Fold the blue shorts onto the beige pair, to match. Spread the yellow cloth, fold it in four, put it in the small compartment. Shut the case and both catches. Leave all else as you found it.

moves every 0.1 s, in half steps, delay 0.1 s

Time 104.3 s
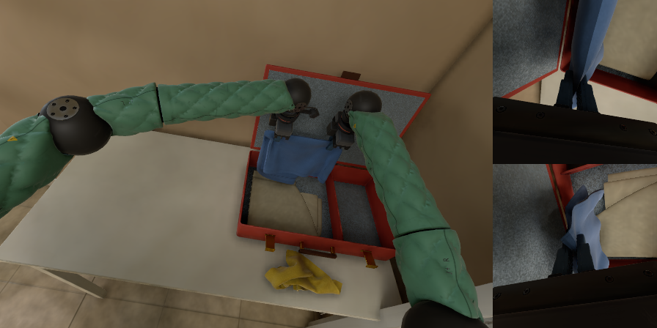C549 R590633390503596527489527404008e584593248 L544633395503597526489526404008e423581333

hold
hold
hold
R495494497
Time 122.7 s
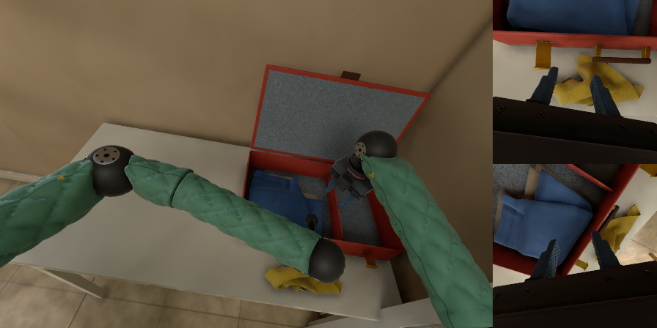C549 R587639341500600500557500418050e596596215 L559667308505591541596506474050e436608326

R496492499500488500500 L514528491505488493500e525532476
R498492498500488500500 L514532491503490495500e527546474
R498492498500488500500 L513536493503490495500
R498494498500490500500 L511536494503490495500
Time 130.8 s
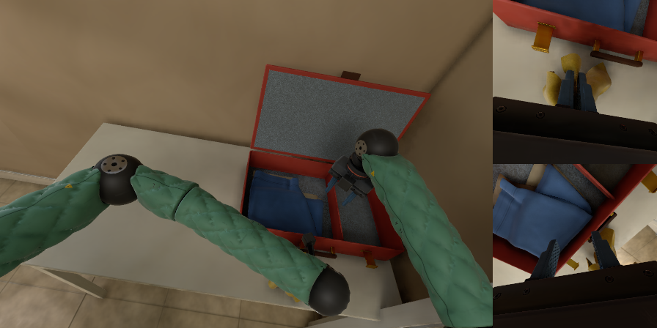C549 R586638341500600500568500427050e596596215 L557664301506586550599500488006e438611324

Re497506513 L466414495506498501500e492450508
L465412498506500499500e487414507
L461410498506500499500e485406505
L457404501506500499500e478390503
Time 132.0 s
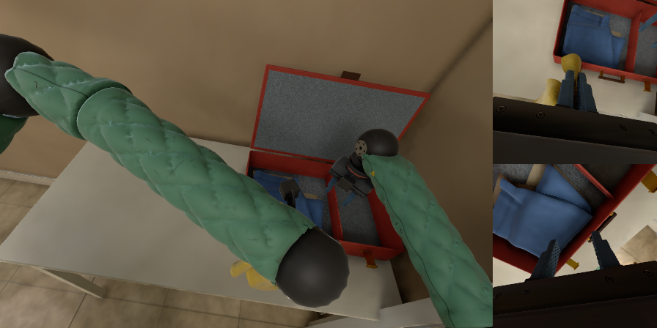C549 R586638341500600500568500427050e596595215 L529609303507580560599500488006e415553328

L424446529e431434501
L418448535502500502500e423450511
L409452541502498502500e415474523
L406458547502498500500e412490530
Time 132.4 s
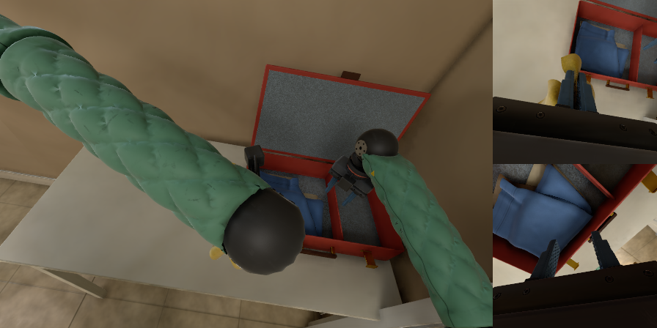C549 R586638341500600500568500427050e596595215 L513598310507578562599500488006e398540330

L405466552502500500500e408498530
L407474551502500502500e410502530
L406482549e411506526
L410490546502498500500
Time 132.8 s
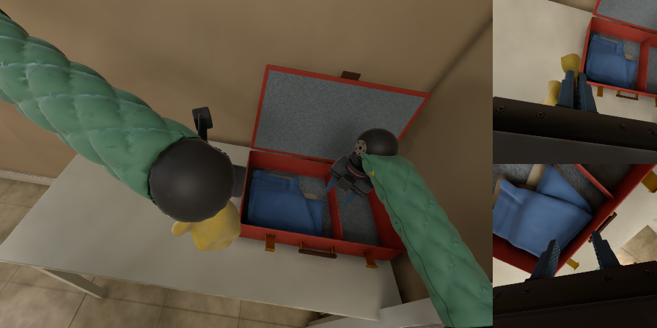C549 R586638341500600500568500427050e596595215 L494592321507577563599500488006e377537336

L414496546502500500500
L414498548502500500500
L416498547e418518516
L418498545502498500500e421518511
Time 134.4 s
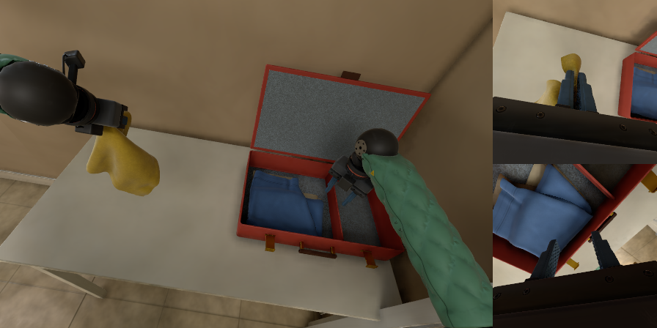C549 R586638341500600500568500427050e597596215 L436595357507575566599500489006e307551339

L500498498
hold
hold
hold
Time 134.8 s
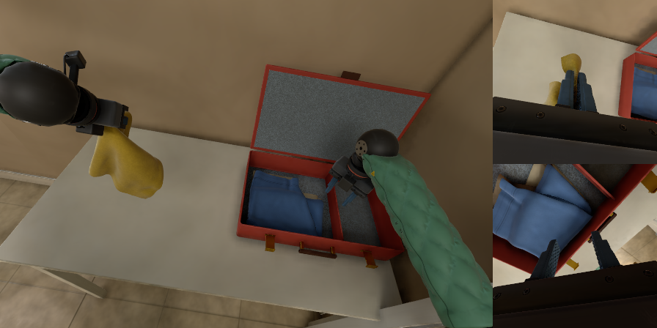C549 R587638341500600500568500427050e597596215 L436595357507574566599500489006e307551339

L496498499
L496498499
hold
hold
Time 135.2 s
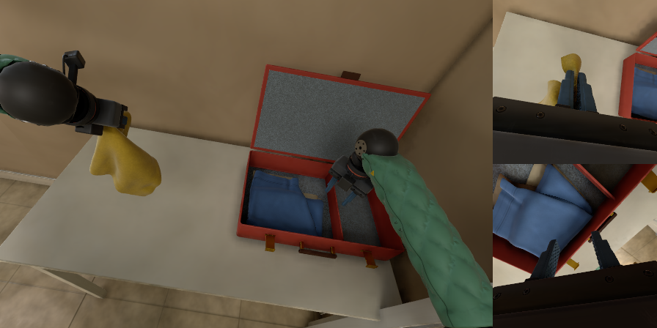C549 R586638341500600500568500427050e597596215 L436595357507574566599500489006e307552339

hold
hold
hold
hold
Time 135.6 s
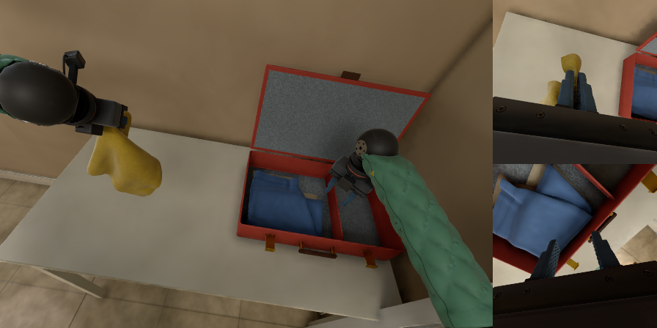C549 R586638341500600500568500427050e597596215 L436595357507575566599500489006e307552339

hold
hold
hold
hold
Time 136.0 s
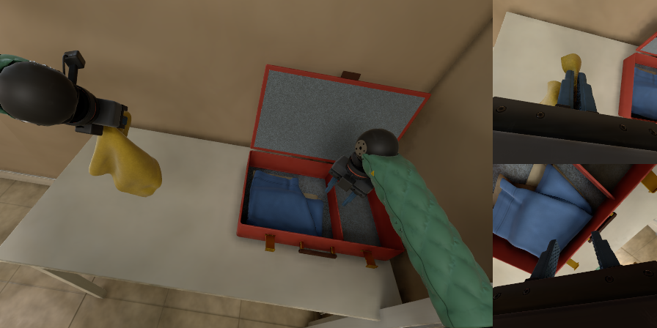C549 R586638341500600500568500427050e597596215 L436595357507574566599500489006e307552339

hold
hold
hold
hold
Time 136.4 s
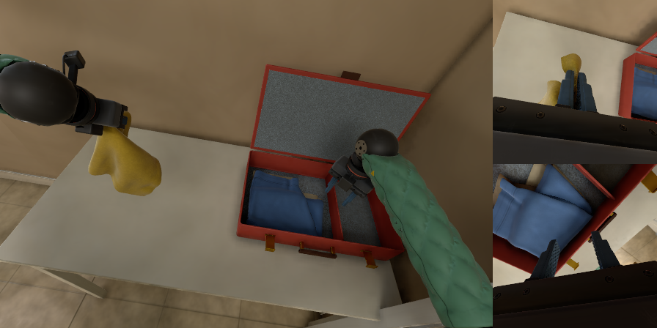C549 R586638341500600500568500427050e597596215 L436595357507574566599500489006e307552339

hold
hold
hold
hold
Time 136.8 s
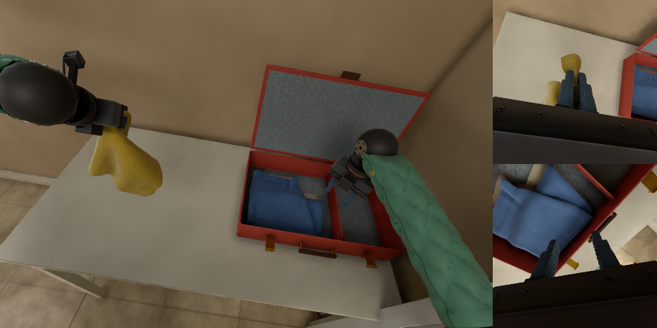C549 R586638341500600500568500427050e597596215 L436595357507574566599500489006e307552339

hold
hold
hold
hold
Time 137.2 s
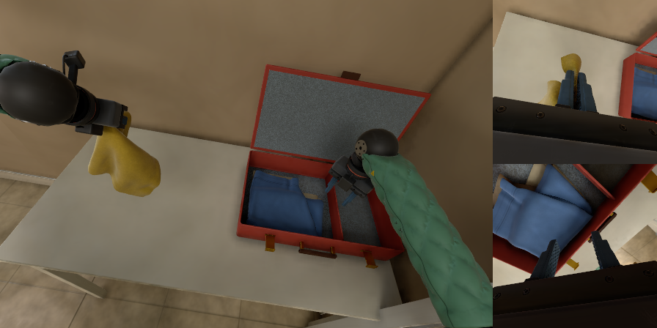C549 R586638341500600500568500427050e597596215 L436595357507574566599500489006e307552339

hold
hold
hold
hold
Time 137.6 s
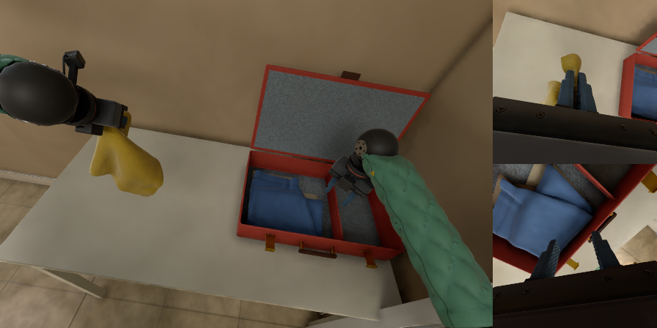C549 R586638341500600500568500427050e597596215 L436595357507574566599500489006e307552339

hold
hold
hold
hold
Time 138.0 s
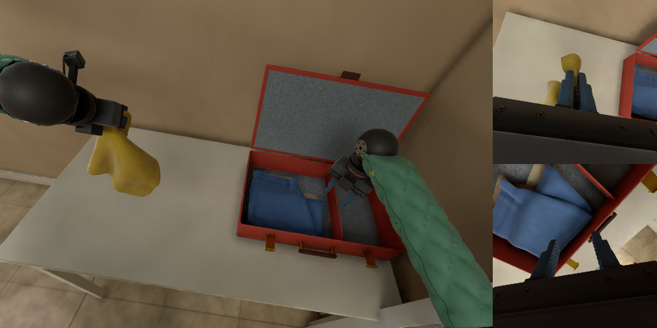C549 R586638341500600500568500427050e597596215 L436595357507574566599500489006e307552339

hold
hold
hold
hold
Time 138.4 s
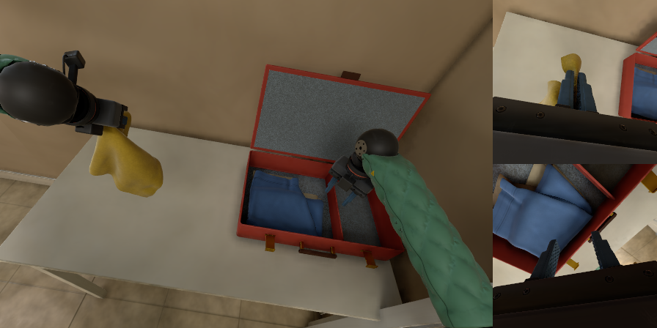C549 R586638341500600500568500427050e597596215 L436595357507574566599500489006e307552339

hold
hold
hold
hold
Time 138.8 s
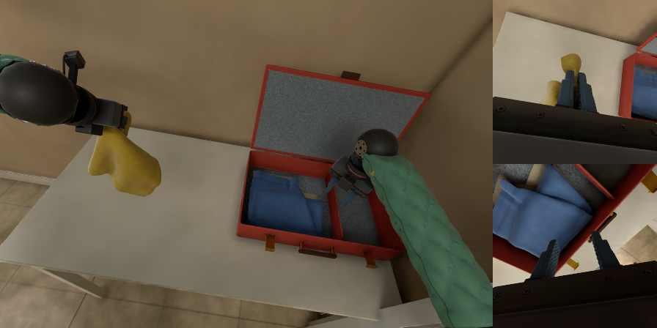C549 R586638341500600500568500427050e597596215 L436595357507574566599500489006e307552339

hold
hold
hold
hold
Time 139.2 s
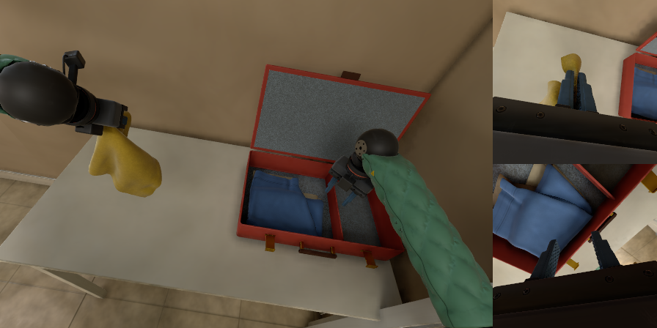C549 R586638341500600500568500427050e597596215 L436595357507574566599500489006e307552339

hold
hold
hold
hold
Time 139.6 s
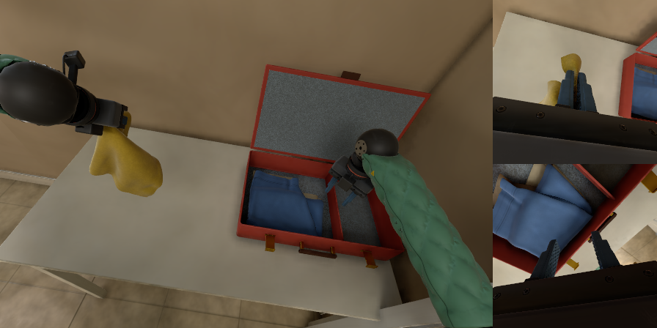C549 R586638341500600500568500427050e597596215 L436595357507574566599500489006e307552339

hold
hold
hold
hold
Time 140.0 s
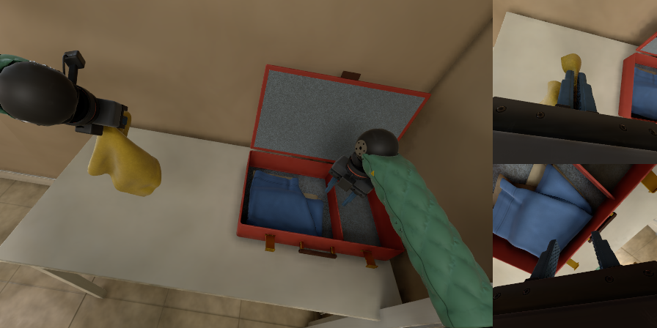C549 R586638341500600500568500427050e597596215 L436595357507574566599500489006e307552339

hold
hold
hold
hold
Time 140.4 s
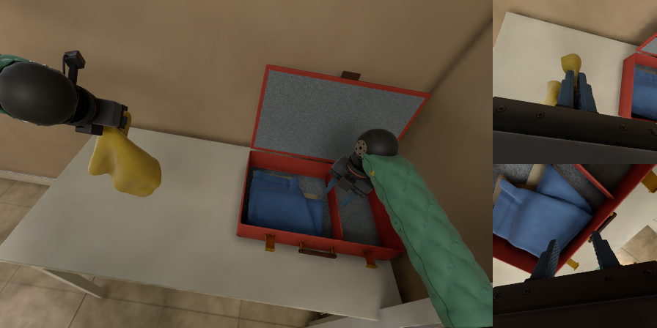C549 R586638341500600500568500427050e597596215 L436595357507574566599500489006e307552339

hold
hold
hold
hold
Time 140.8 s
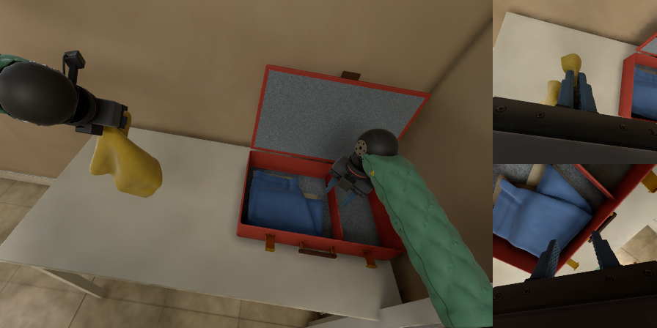C549 R586638341500600500568500427050e597596215 L436595357507574566599500489006e307552339

hold
hold
hold
hold
hold
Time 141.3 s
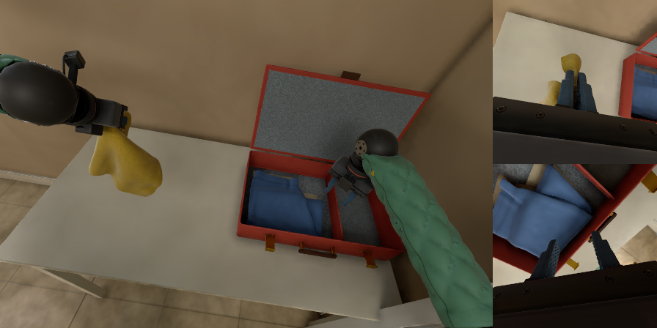C549 R586638341500600500568500427050e597596215 L436595357507574566599500489006e307552339

hold
hold
hold
hold
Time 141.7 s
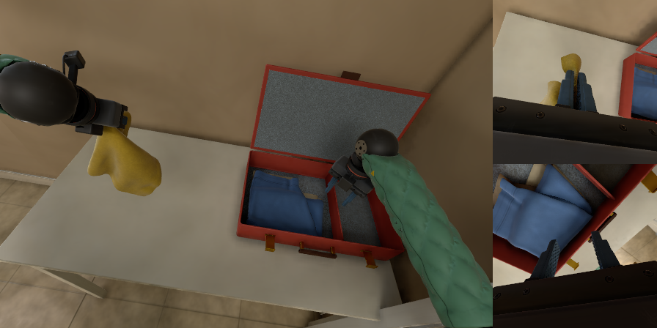C549 R586638341500600500568500427050e597596215 L436595357507574566599500489006e307552339

hold
hold
hold
hold
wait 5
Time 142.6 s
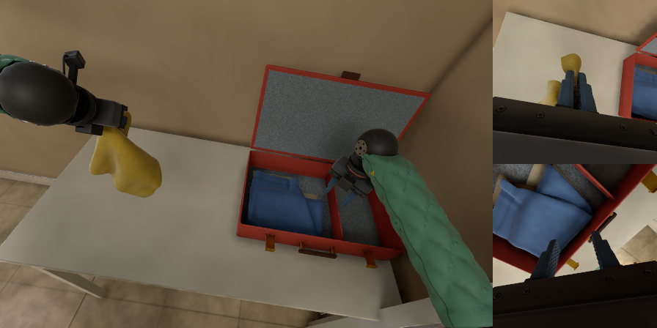C549 R586638341500600500568500427050e597596215 L436595357507574566599500489006e307552339

hold
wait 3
R487496499500502502490 L496498499500504500500
R480496500499504506500 L496498499500508500500
R470494505500504508500 L494496499500510500500
